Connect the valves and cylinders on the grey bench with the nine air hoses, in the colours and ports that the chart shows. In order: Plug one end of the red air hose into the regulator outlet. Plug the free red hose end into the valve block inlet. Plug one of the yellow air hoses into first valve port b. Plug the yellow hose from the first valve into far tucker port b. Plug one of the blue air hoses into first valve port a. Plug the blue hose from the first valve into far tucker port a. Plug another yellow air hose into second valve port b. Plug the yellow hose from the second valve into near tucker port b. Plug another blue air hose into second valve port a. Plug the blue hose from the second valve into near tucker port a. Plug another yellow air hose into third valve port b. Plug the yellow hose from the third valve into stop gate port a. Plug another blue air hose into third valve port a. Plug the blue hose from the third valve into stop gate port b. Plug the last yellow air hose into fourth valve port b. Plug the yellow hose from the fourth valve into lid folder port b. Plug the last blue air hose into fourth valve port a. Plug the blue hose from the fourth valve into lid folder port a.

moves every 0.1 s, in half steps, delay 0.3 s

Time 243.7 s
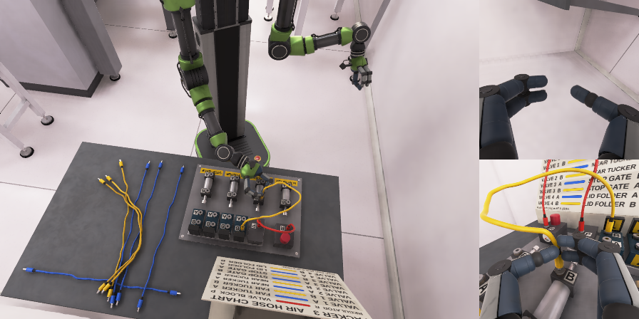C559 R529744355538510408408499462000t500491625i512505633m488509630e458697467 L644718476519547414502588548031t500524629i512476630m488476630e550697521

R496524505
R496520505
R494520505 L498500499
R496520501
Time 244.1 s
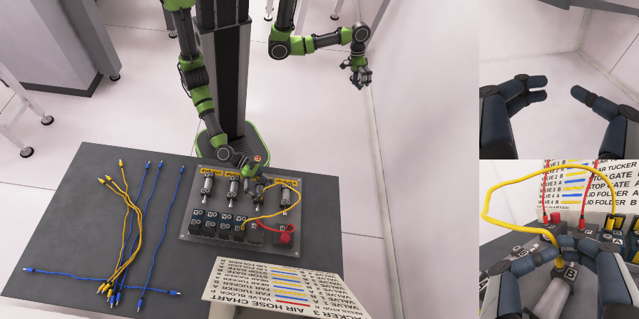C559 R529746355538509408408499462000t500492625i512505633m488510630e459696466 L644718476519547414502588548031t500524629i512476630m488476630e550697521

R496520499
R499520496
R500518494
hold
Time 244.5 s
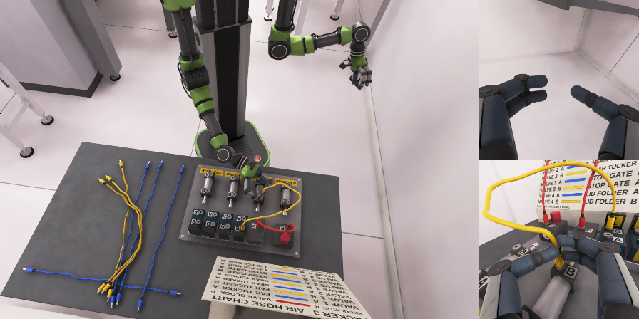C559 R529746355538509408408499462000t500492625i512505633m488510631e459696465 L644718476519547414502588548031t500524629i512476630m488476630e549697521

R497516497
R496514499502502501500
hold
hold
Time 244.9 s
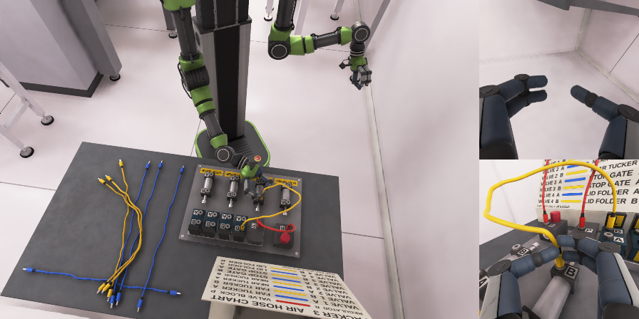C559 R529746355538509408408499462000t500492625i512505633m488510630e459696465 L644718477519547414502588548031t500524629i512476630m488476630e549697521

hold
R498504499
R497494501t500510495
R500492500t500505498i500493492m500493496
R500492500t500494502i500507496m500504499
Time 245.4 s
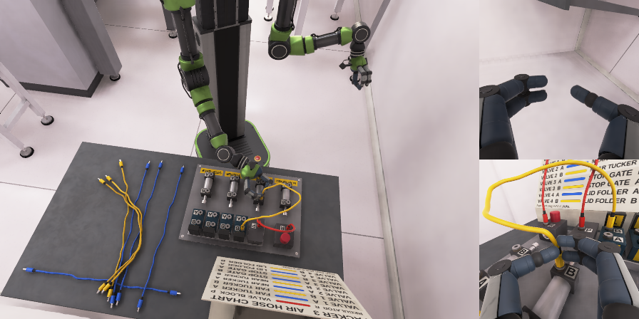C559 R529746355538509408407499462000t500492625i512505633m488510630e459696466 L644718476519547414502588548031t500524629i512476630m488476630e550697521

R500494500498500499500t500486504i500514497m500511500
Rt500484505i500516497m500513500
Rt500487504i500514500m500511501
Rt500495501i500507500m500505500
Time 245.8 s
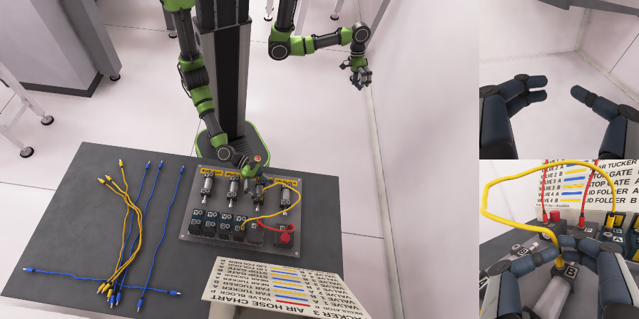C559 R529746355537510408407499462002t500490625i512508632m488511630e458697467 L644718476519547414502588548031t500524629i512476630m488476630e550697521

R497498501
R497494503
R495480511
R492462520t500496500i500505500m500505500
